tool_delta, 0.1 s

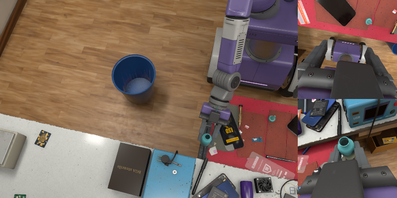R 115 969 201, -29 57 -77, -94 -1 34, 34. L 464 894 322, 0 100 0, -97 0 24, 94. Camera 1762, -9 93 35, 100 9 0

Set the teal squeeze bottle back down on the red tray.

R501453519507500496498 L500500500
